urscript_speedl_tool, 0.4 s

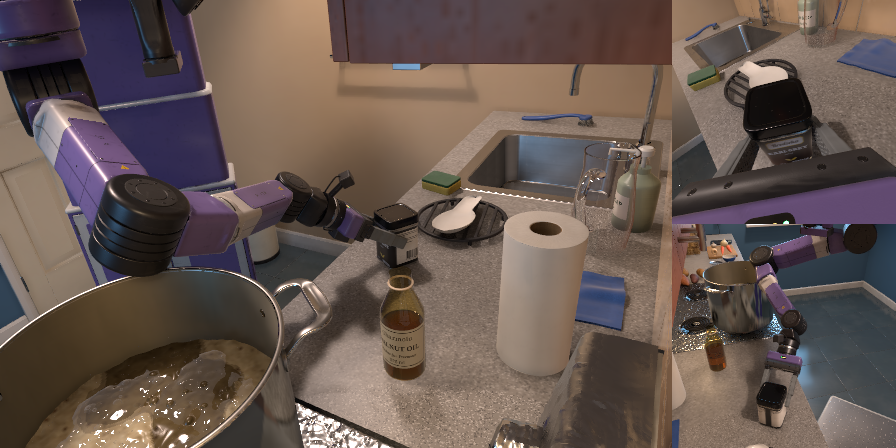R 64 519 919, 75 57 34, 42 0 -91, 73. Camera 588, -5 46 88, 99 10 0

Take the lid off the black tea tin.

speedl(in_tool([0.000, 0.001, 0.003, 0.01, -0.31, 0.00]), a=5)
rq_move(109)
